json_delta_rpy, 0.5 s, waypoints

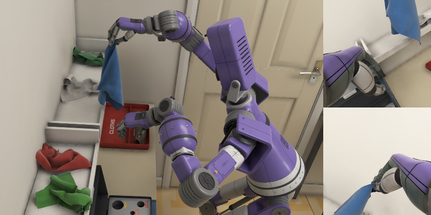R 601 44 650, 58 13 -80, 78 18 59, 0, tips 13 44 124, 21 49 125, 2 49 126, -13 46 122. L 474 200 374, 18 -16 -97, -98 -8 -17, 38, tips 15 -20 124, 21 -73 125, 4 -73 125, -13 -73 122. Base. Camera 242 1267 1305, 10 -80 -59, -98 -19 9

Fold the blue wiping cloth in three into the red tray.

{"right": {"position": {"x": -48.6, "y": -40.7, "z": -3.5}, "rotation": {"roll": -1.6, "pitch": 7.2, "yaw": 0.0}, "thumb": {"thumb_x": 6.8, "thumb_y": 33.1, "thumb_z": -18.1}, "index": {"index_x": -2.4, "index_y": -21.2, "index_z": -10.4}, "middle": {"middle_x": 3.8, "middle_y": -11.6, "middle_z": -6.5}}, "left": {"position": {"x": 4.7, "y": -8.5, "z": -42.9}, "rotation": {"roll": -11.1, "pitch": 1.6, "yaw": 0.4}, "thumb": {"thumb_x": 0.2, "thumb_y": -0.3, "thumb_z": 0.0}, "index": {"index_x": 0.0, "index_y": -0.1, "index_z": 0.0}, "middle": {"middle_x": 0.0, "middle_y": -0.2, "middle_z": 0.4}, "ring": {"ring_x": 0.0, "ring_y": 0.1, "ring_z": 0.4}}, "base": {"forward": 0.0, "left": -0.2, "turn_left": 0.0}}
